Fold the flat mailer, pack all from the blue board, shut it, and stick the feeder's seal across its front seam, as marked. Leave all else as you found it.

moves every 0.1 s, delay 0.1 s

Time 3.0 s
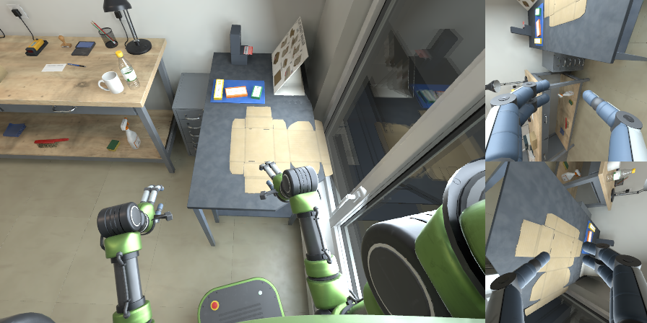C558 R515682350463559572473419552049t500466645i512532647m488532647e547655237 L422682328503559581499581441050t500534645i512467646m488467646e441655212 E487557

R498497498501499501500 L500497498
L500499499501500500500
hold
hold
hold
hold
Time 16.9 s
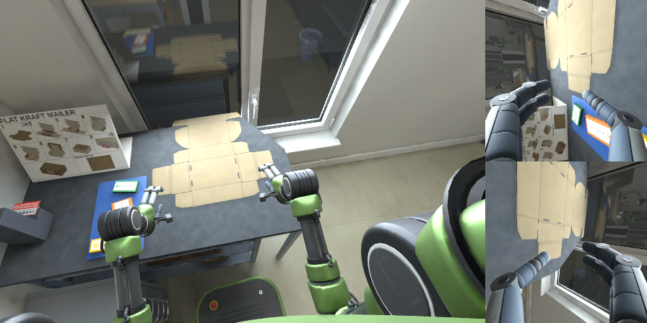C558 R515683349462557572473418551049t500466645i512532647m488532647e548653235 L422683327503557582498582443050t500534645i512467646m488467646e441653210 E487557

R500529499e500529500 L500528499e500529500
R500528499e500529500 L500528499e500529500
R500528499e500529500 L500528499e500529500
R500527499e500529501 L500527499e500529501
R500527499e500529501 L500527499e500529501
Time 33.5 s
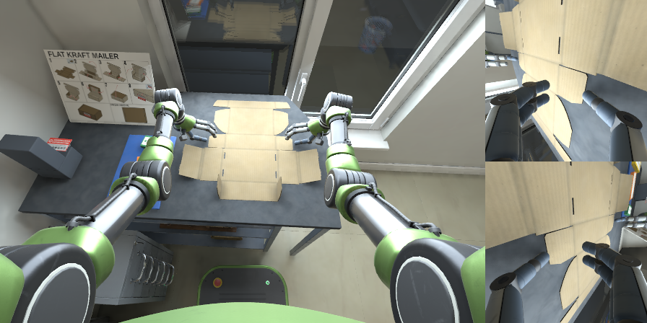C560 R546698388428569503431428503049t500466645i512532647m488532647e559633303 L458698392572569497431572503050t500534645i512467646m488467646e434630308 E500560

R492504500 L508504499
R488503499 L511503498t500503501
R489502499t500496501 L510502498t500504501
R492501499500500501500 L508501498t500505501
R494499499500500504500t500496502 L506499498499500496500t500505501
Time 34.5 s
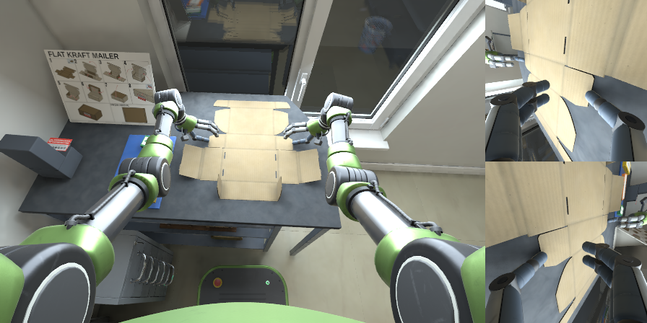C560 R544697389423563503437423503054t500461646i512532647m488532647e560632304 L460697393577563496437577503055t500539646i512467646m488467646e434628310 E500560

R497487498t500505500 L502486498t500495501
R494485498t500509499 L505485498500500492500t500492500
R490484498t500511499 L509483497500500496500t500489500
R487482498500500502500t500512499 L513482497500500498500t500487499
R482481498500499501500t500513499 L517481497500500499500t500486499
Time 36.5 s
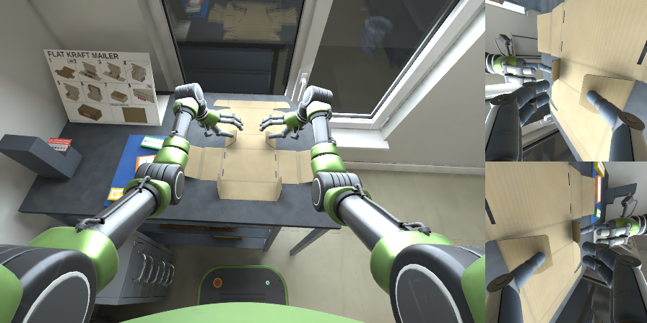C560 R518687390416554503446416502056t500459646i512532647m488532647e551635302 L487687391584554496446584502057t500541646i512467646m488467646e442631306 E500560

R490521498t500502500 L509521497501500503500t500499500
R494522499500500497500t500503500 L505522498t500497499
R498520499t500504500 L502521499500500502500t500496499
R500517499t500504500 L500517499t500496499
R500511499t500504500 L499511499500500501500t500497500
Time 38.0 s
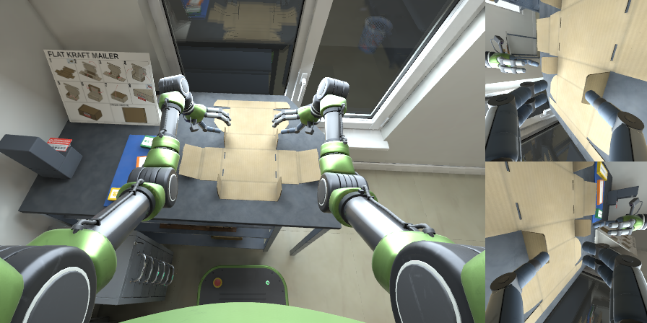C560 R530677389420559503441420498050t500465646i512532647m488532647e555635301 L473677390581558498442581502061t500540646i512462647m488462647e438633305 E500560

R469485473522475492500 L501483437507492495500
R462496469524474491500 L505488430508494495500
R461502469524474491500 L507491429509496495500
R462506470524475490500 L508493429509497495500
R462507472524476490500 L509494430509498495500
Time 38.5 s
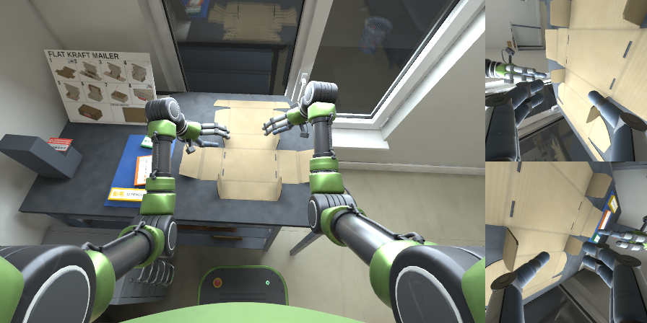C560 R519673379427569496439434456049t500466646i512532647m488532647e549643291 L473671367584553512446584505067t500543646i512459646m488459646e437649279 E500560

R463508474525476489500 L510495430509499495500
R463508475525477488500 L510495430509499496500
R462508476525477487500 L510495430508499496500
R462507476525477487500 L509495431507499496500
R465506479522479488500 L509494437506499496500
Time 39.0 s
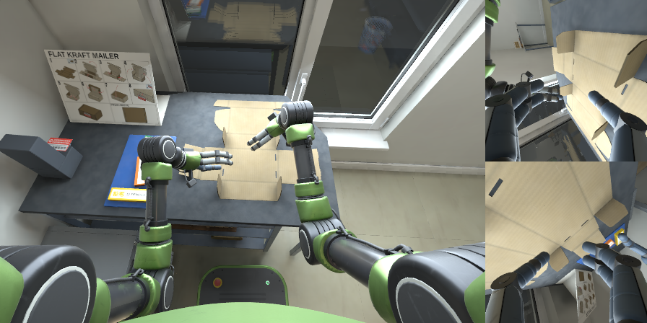C560 R505677370441580499451463421049t500466646i512532647m488532647e543650276 L477670341586547520450586513067t500543646i512459646m488459646e438656249 E500560

R470505482519481490500 L507494446505499496500
R477504486515485493500 L506494457503499496500
R484503490511488495500 L505496468502499496500
R491501494507493497500 L504497480
hold
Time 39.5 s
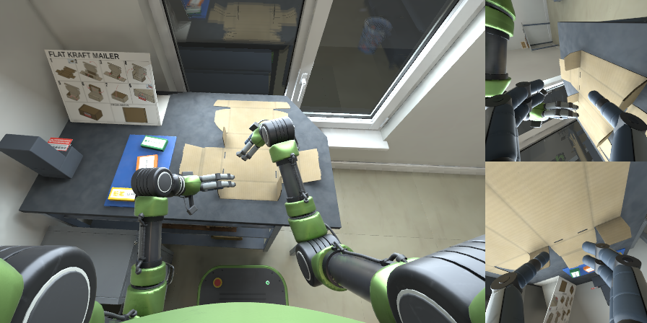C560 R495679365450586506467488406049t500466646i512532647m488532647e541653266 L479668323588541524454587517067t500543646i512459646m488459646e438654226 E500560

hold
hold
hold
R500502499 L500501499
R500507499e500509500 L500507499e500509501
R500516499e500518500 L500516499e500518501
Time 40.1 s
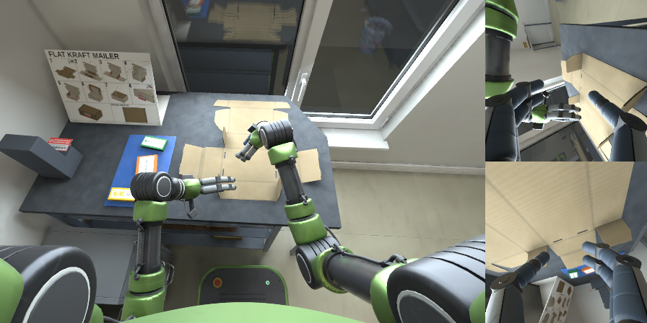C560 R494679364451587507469490405049t500466646i512532647m488532647e541653265 L480667322588540524455588517067t500543646i512459646m488459646e437653222 E500560

R500526499e500526500 L500526499e500526500
R500533499e501529499 L500533499e500529499
R500534499e501530499 L500534499e500529499
R500533499e501530499 L500534499e500529499
R500530499e500530499 L500531499e500529500
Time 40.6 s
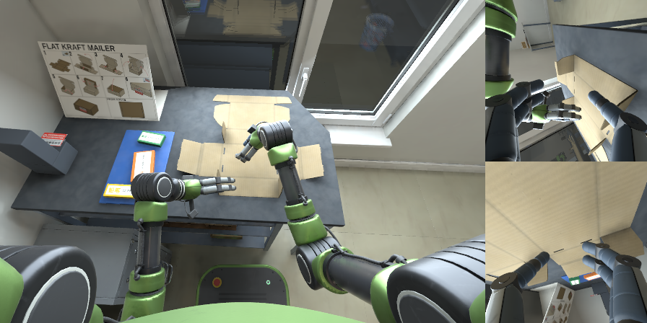C560 R494680364451587507469490406049t500466646i512532647m488532647e541652264 L479669322588540524455588517067t500543646i512459646m488459646e438652222 E500560

R500528499e500529500 L500529499e500529501
R500524499e500529501 L500523499e500529502
Re500523502 L500515499e500524503
hold
hold
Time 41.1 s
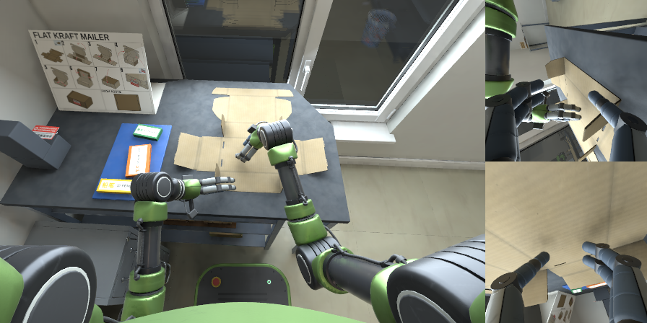C560 R494679364451587507469490406049t500466646i512532647m488532647e541652265 L479668322588540524455588517067t500543646i512459646m488459646e438653222 E500560

hold
hold
R501506499
R502511499 L501500500
R502514499 L501501504
R501514499 L501500509
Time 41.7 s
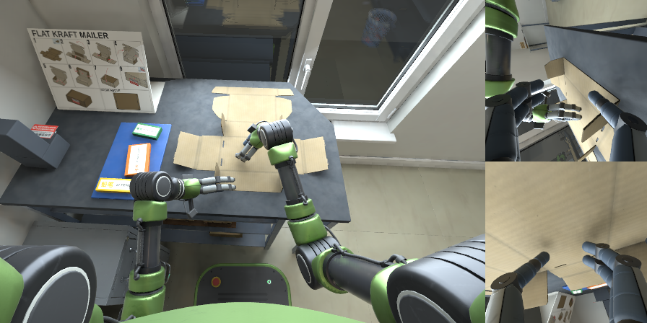C560 R494680364451587507469490406049t500466646i512532647m488532647e541653265 L479667322588540524455588517067t500543646i512459646m488459646e438653222 E500560

R500512500 L502493514
R500513499t500499500 L503485519500501500500
R500513498 L503479525499502500500
Rt500497501 L503476531500503500500
Rt500497501 L504478538500503499500
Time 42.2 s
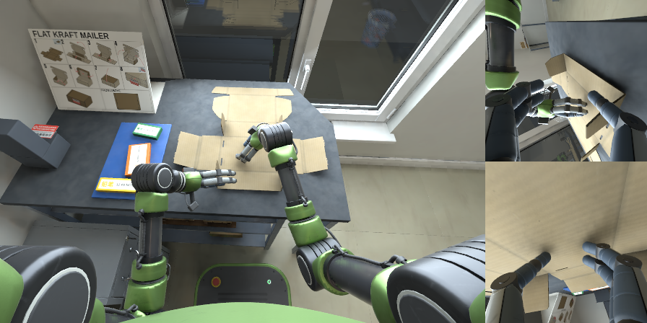C560 R495682366450586509469491405047t500468645i512533646m488532647e542653265 L480664328589540523455588517066t500542646i512459646m488459646e437655231 E500560

Rt500497501i500501501 L504482543501503499500
L505489545500503499500t500504500
L504495545501504500500t500507500
Rt500496502i500502501 L504502542t500509500
L502508538500503499500t500511500
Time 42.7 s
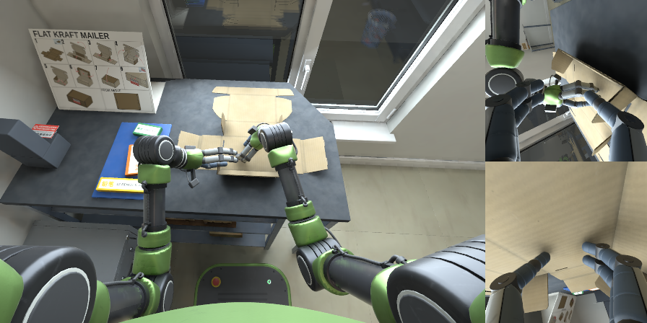C560 R495682366450586509469492405048t500467645i512532646m488532647e542653265 L481657342589540520456588519061t500536645i512459646m488459646e438656250 E500560

L502510528500502499500t500512500
Ri500502501 Lt500514500
L501503498t500515500
Rt500494501 L500497481499499499500t500516500
L500494468t500516499
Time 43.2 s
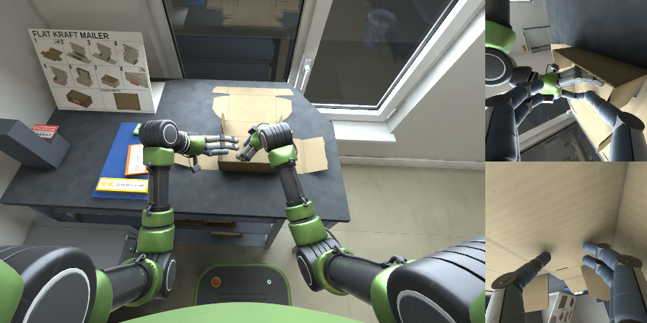C560 R495682366450586509468492405047t500468645i512533646m488532647e542653265 L482657351589541518456587521062t500538645i512459646m488459646e438655259 E500560

Rt500493502 L499492464498498499500t500515499
Rt500493502 L500486477t500513499
Rt500492502 L499478496
L492473519500500499500t500504500
Ri500503502 L484474536501501501500t500497501
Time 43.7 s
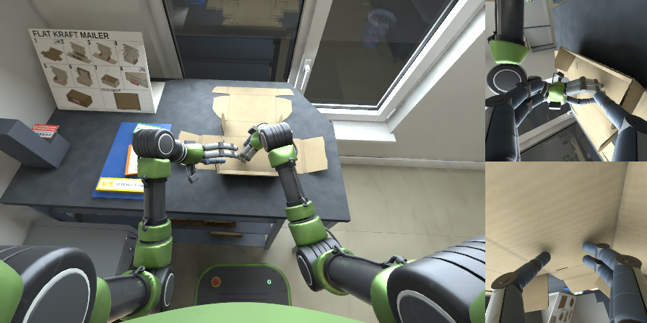C560 R495682366450586509468492405047t500467645i512532646m488532647e542653265 L482653342589541520456587519077t500553645i512459646m488459646e438656253 E500560

Rt500492502 L478486551502500502500t500491501
Rt500491502 L478499561503499503500t500490501
Ri500503501 L481509568503497503500
L485513572504496503500t500496500
Rt500490501i500504501 L489512573506497501500
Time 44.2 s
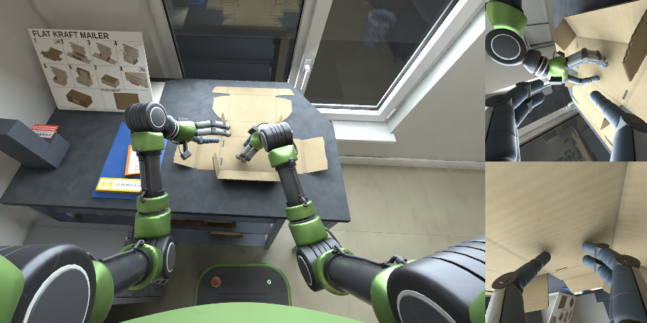C560 R495682366450586509469492405047t500468646i512532647m488532647e542653265 L475648360588542521454586521069t500545646i512459646m488459646e437652270 E500560

L492511575508498500500
L497512575509500499500
Rt500489501 L504516573510501498500
L514525567509503498500
L522535557507504499500
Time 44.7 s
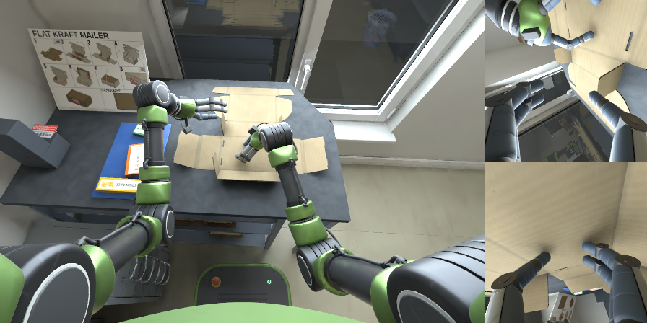C560 R495682366450586509469491405048t500467645i512532647m488532647e542653264 L473652388588540526454584529068t500543646i512459646m488459646e436645288 E500560

Rt500489501i500505501 L526541541
Rt500488501 L526544525501502501500
L522539511499501501500
L516532502
Rt500487502i500505501 L510521495
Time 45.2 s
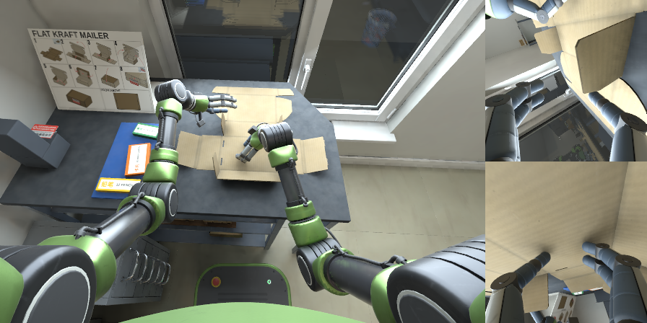C560 R495682365450586508469491405048t500467645i512532647m488532647e542653264 L481666404590537523456583535068t500543646i512459646m488459646e438638299 E500560

L504511491
Ri500506501 L502505492499500500500
Rt500487502
Rt500486502 L501501497
hold
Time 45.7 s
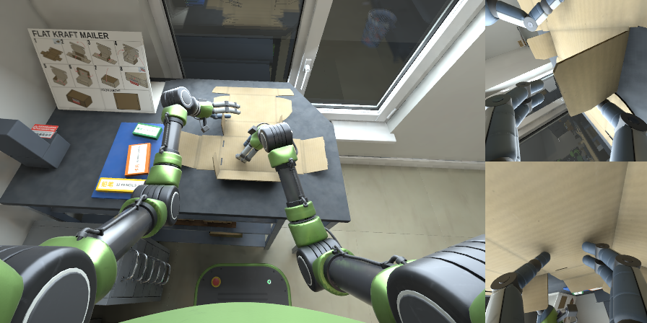C560 R495682365450586509469492405048t500467645i512532646m488532647e542653264 L483671402590538523456583535068t500543646i512459646m488459646e439640297 E500560

Ri500506501
Lt500499500
Rt500485502 L500501497
L500495492502501500500
Rt500484501 L500488486504501501500
Ri500506501 L500482478507502501500
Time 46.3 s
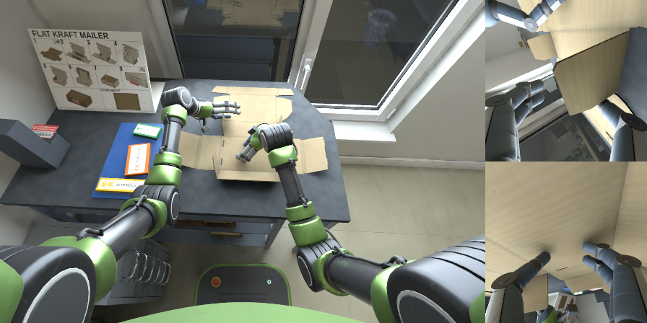C560 R495682365450586509469492405048t500467645i512533646m488532647e542653264 L483671402590538523456583536068t500544646i512459646m488459646e439640297 E500560

L500480472508503501500t500498500
Rt500483501 L500481467509504501500
Ri500507501 L499484463510504500500
L499488460511504500500t500497500
L498493459512504500500
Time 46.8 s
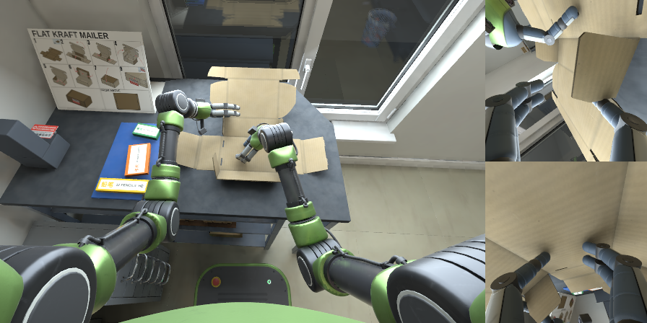C560 R495682365450586509469492405048t500467645i512533646m488532647e542653264 L483663393590536524457576548067t500543646i512459646m488459646e439646287 E500560

Rt500483502 L498499459513504500500
L498503460513504499500t500501500
Ri500505501 L498508462515504499500t500503500
L497512465517505499500t500504500
Rt500484501i500502501 L496516471520510498500t500506500
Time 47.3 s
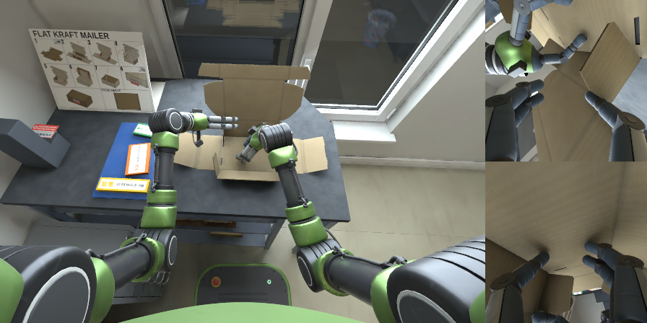C560 R495682366450586509469492405051t500465646i512536647m488532647e542654265 L482660380591532525459564565063t500538645i512459646m488459646e438652271 E500560

R500511500 L495517478520514497500t500507500
R500499500t500485501i500501501 L495515486514513497500t500508500
R502484499496501501500 Lt500508500
R506465495493507507500t500493501i500500499 L499510498t500509500
R511449487489515514500t500514498i500492498m500495499 Lt500511500
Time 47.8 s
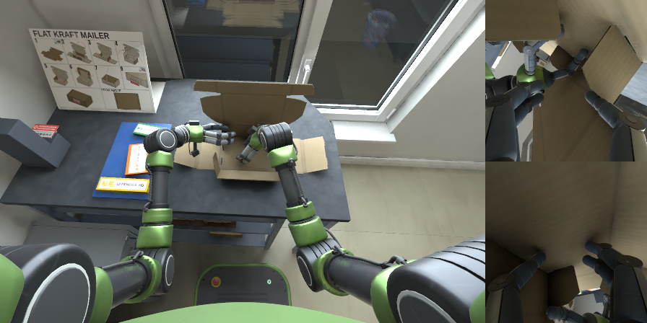C560 R495681365451587508469491405061t500456647i512537648m488532647e542653265 L481662371595525520471546584062t500538645i512459646m488459646e437654261 E500560

R518444475485522520500t500530494i500484496m500487497 L501509498498501499500
R522449464483525522500t500537489i500477494m500479494 Lt500514500
R523458458483527523500t500498500i500503501m500505501 Lt500514500
R520467455483527522500 Lt500515500
R515476456483528522500 Lt500515500
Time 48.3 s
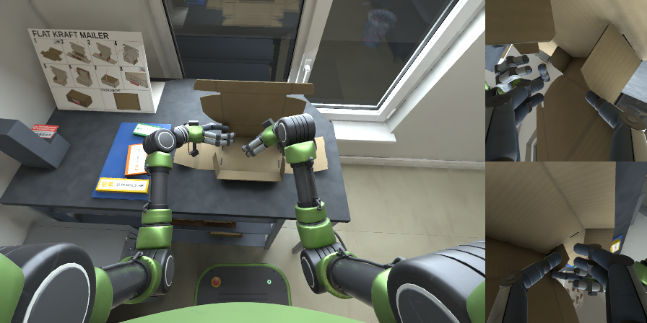C560 R500662356434574509451467420017t500484640i512520643m488518643e544654262 L480662371595524519472545585063t500539645i512459646m488459646e437655261 E500560

R509483459483528522500 Lt500515500
R503489464483529522500 Lt500515499
R498493469483529521500 Lt500515499
R495496474483529521500 Lt500515499
R493497476483529520500
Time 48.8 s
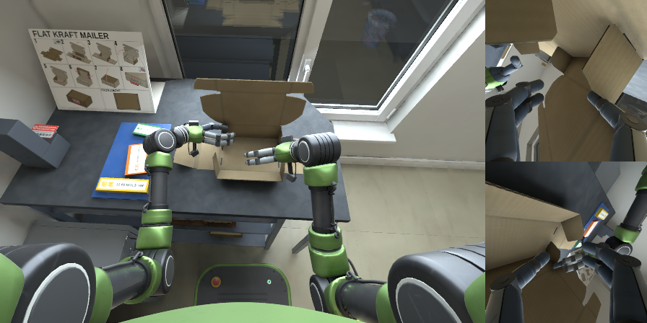C560 R503654341421556524440436452049t500466645i512533647m488533647e548656246 L480662371595524519472544585066t500542645i512459646m488459646e437655261 E500560

R492497478483530520500 Lt500514499
R490497478483530520500
R488498480483531519500
R485500482483530519500
R480505486483530518500
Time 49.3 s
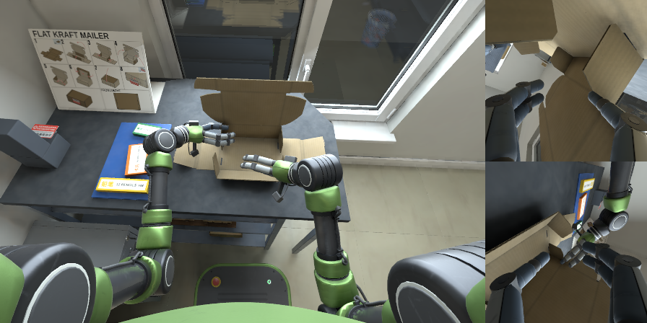C560 R500652332421542545449414491049t500466645i512533647m488533647e550655232 L480662371595524519472544585067t500543645i512459646m488459646e437655261 E500560

R475510489482530518500 Lt500514500
R470519493482531518500
R468525496481530517500
R472530499483528515500
R477530501484524513500 L500511500
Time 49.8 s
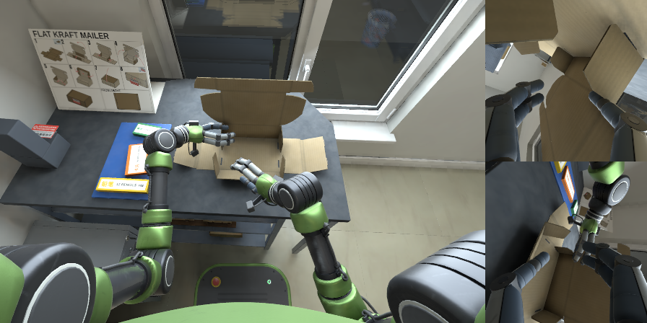C560 R490656328434537566475407527049t500466645i512533647m488533647e557654226 L480662371595524519472544585068t500544646i512459646m488459646e437655261 E500560

R485526503487520510500 Lt500512499
R491521504490515508500
hold
Lt500512499
hold
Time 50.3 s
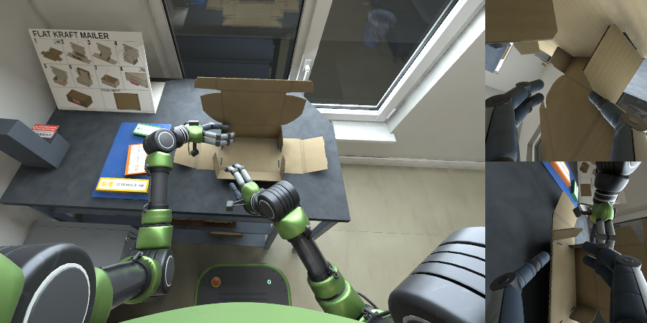C560 R485666329448541575497411546049t500466645i512533647m488533647e559654228 L480662371595524519472544585068t500544646i512459646m488459646e437655261 E500560

R500502501 Lt500511499
hold
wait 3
R500500502
R500501504
hold
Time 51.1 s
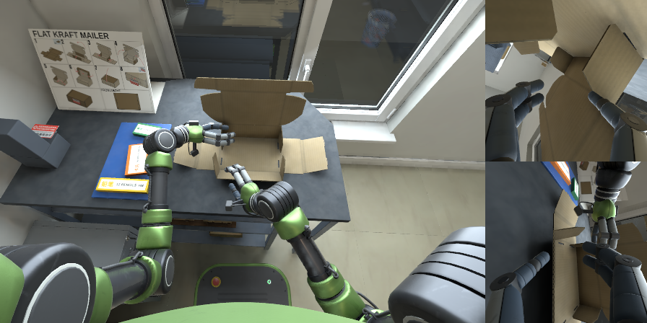C560 R485667329448541575498412547049t500466645i512533647m488533647e559654228 L480662371595524519472544585067t500543646i512459646m488459646e437655261 E500560

hold
hold
hold
R499509508500501500500
R498516514500502499500 L500511500
R498511521 L500511501
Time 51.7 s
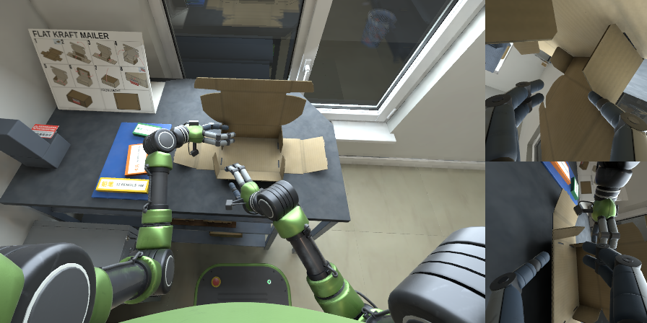C560 R485667330448541575498412547049t500466645i512533647m488533647e559654228 L480662371595524519472544585067t500543646i512459646m488459646e437655261 E500560

R499500525501502499500
R500490526
R501487527501501500500
R501488529501501500500
R501491530501501500500t500501500 L500511500497502498500
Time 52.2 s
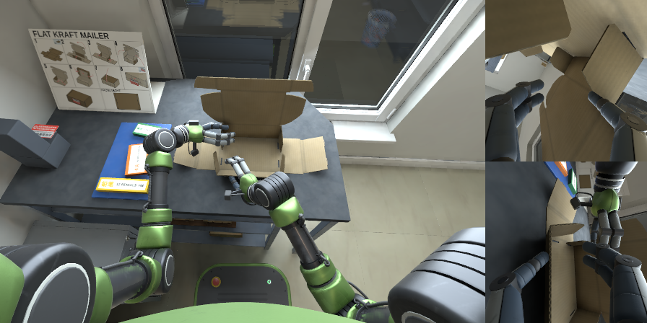C560 R484667338450541576498411546050t500465645i512533647m488533647e554655234 L480662372595524519472544585067t500543645i512459646m488459646e437654261 E500560

R501494527501501500500 L497514498504509498500
R501496521501501500500 L493516496512517497500
R500499514 L491519495517523496500
Rt500502501 L490520495519525495500
L491520497518524495500
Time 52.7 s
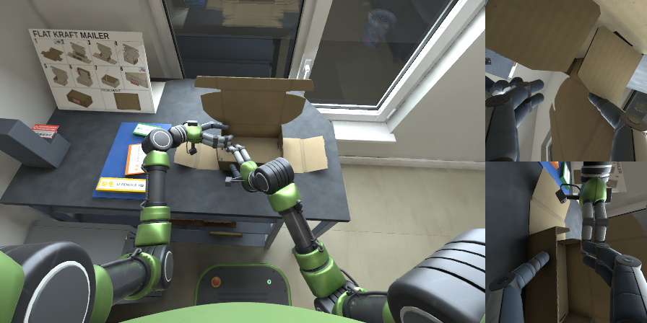C560 R485665347451540577499411545050t500465645i512533647m488533647e550656241 L479663371597522510484533593068t500543645i512459646m488459646e436654264 E500560

L492519498516521496500
L494516499510515497500
R499501502t500502500 Lt500507500
R499501495 Lt500505500
R501499488501500500500 Lt500503500
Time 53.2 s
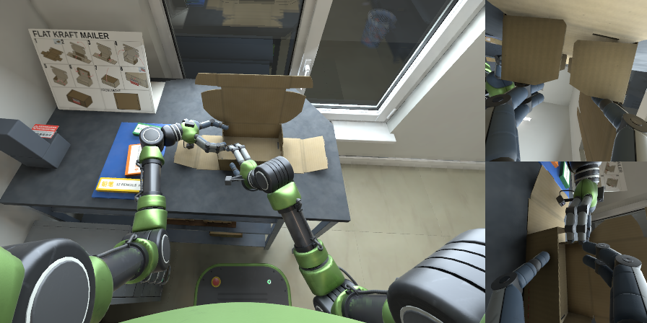C560 R485665347451540577499411545050t500466646i512533647m488533647e550656241 L476665369598518490508510599073t500548645i512459646m488459646e433652272 E500560

R515490483503497497500 Lt500495500i500505500m500505500
R532481484505493494500t500500499 Lt500484499i500513499m500512499
R548474496506489492500 Lt500475496i500520497m500519497
R557473511506487492500t500499500 Li500514498m500512498
R562476523506485492500t500499500 Lt500494499i500506500m500501500
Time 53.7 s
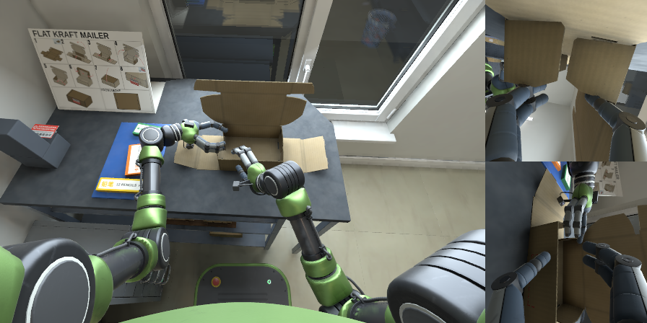C560 R492660342449539576492409542048t500467645i512533647m488533647e552655235 L476666369598517489509511599050t500534644i512464646m488469646e433652273 E500560

R565482529506485493500 Lt500505502i500498501m500493502
R567489532505484493500 Lt500509503i500496502m500490502
R568495532504484494500 Lt500510502i500495501m500492501
R569501532504484494500 Lt500511501i500495500m500494500
R569506532503483494500 Lt500511501i500496500m500495500
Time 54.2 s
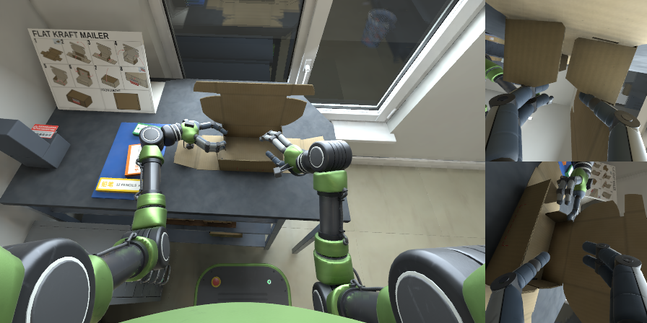C560 R516654352437539567476408532049t500466645i512533647m488533647e548656245 L476666369598517488510512599046t500529644i512465647m488466646e433651273 E500560

R569511530502483495500 Li500496500
R570514529501482495500 Lt500510501m500497500
R570516525500482495500
R570518522499481494500 Lt500510501i500498500
R570520518499481494500 Lm500499500
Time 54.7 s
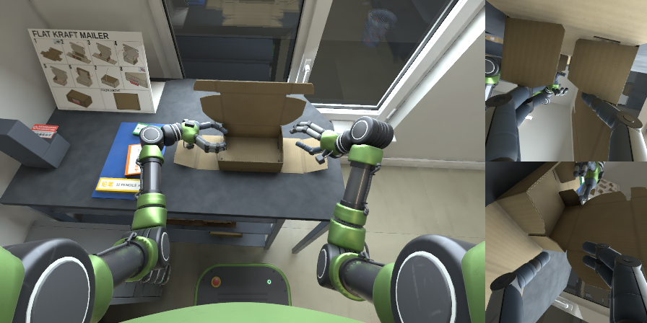C560 R542657363426542552464409522049t500466645i512533647m488533647e554654263 L476666369598517488510512599054t500532644i512461646m488460646e433651273 E500560

R568523515499480493500
R560526510500480492500 Lm500499500
R549528506501480492500
R531527503502483492500
R516524502503486493500
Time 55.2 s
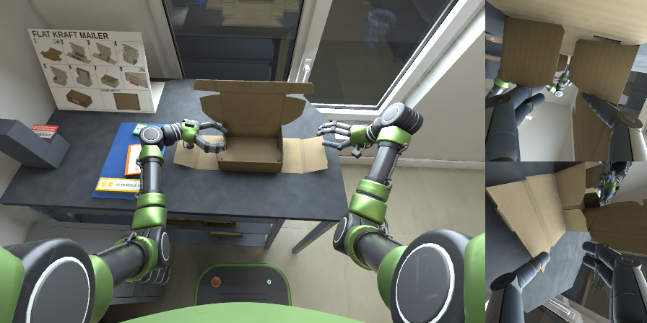C560 R567667368418549531452413511049t500466645i512533647m488533647e566647279 L476666369598517488510512599056t500533644i512460646m488460646e433651273 E500560

R505517501502491494500
hold
hold
hold
hold
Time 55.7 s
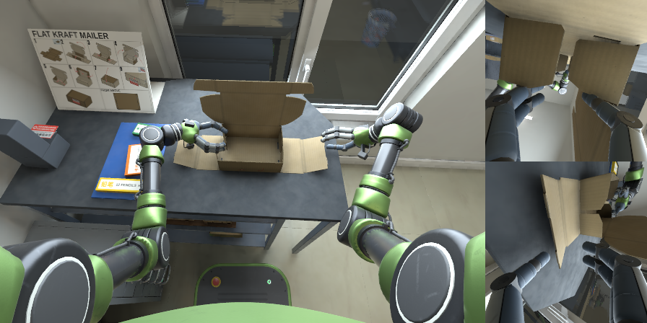C560 R571673368418553522446416503049t500466645i512533647m488533647e568645282 L476666369598517488510512599056t500533644i512460646m488460646e433651273 E500560

hold
hold
hold
R499499499
R498499499
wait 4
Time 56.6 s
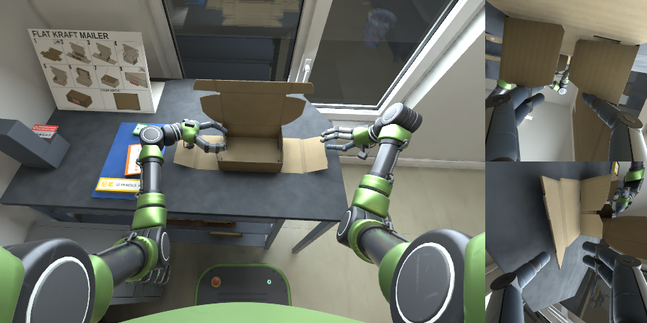C560 R571673368419554522445416503049t500466645i512533647m488533647e567646282 L476666369598517488510512599056t500533644i512460646m488460646e433651273 E500560

R490507502 L499509501
R481513503500499501500 L499509502
R471513504500499503500
R466505503501499506500 L499509502
R466488502501500509500
R468471502501500511500t500497500i500503500m500503500
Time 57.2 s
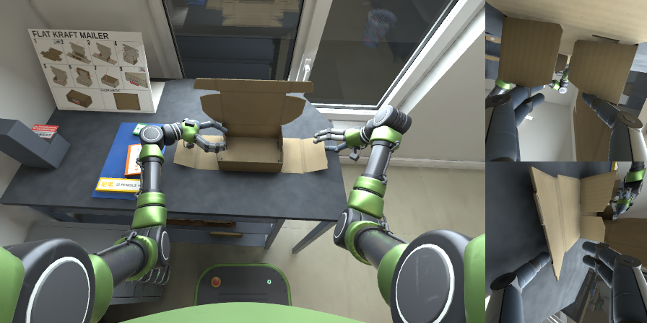C560 R564676369417552521447415502049t500466645i512533647m488533647e565647281 L476666369598517488510512599057t500533644i512458646m488460646e433651274 E500560

R471458501500500513500
R472453501500500515500t500496500i500504500m500504500
R471455501500500517500t500496500i500504500m500504500
R470460501501499519500t500498500i500502500m500502500
R468468500501499520500
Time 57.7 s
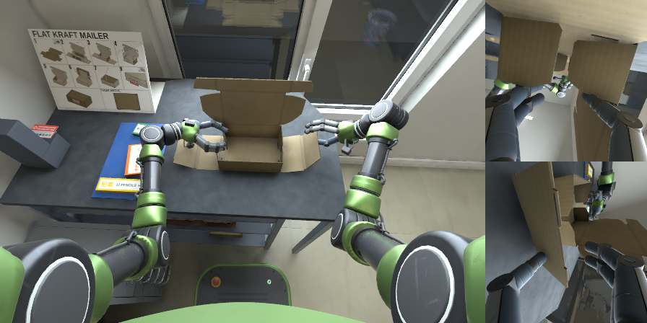C560 R553662369410537522462407502058t500460645i512536647m488536647e563647281 L476666369598517488510511599057t500533644i512458646m488460646e433651274 E500560

R467477498501499520500
R470494497500497516500t500508499i500494499m500494499
R475509497499495511500t500517497i500486498m500486498
R481521497499493507500t500526494i500479496m500479496
R484527497499493504500t500525492i500478495m500478495
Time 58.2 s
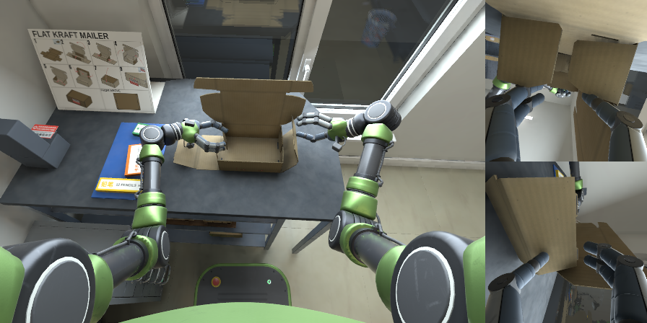C560 R541654369403516520484401500046t500468644i512532646m488532646e562648280 L476666369598517488510511599057t500533644i512458646m488460646e433651274 E500560

R485527497499492503500t500515496i500486497m500486497
R485523497499492503500t500486506i500508503m500508503
R485518497499492502500t500477509
R485515497499493501500t500476509i500509504m500509504
R488514498499495500500t500485505
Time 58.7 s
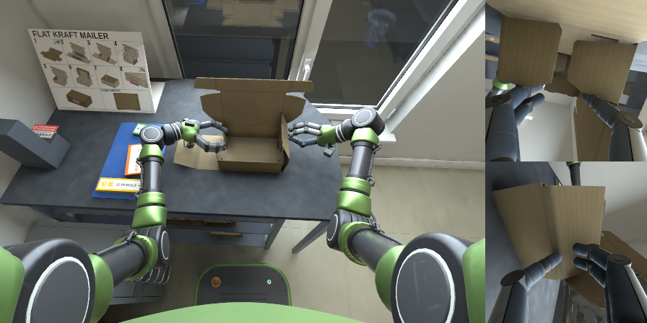C560 R536663367401511510489401500024t500480644i512521645m488521645e561647281 L476666369598517488510511599057t500533644i512458646m488460646e433651274 E500560

R491514499500497499500
R494513500500498496500t500497501
R495512501500499493500t500501500
R495510501499500489500t500502500
R495508501499500487500t500502500
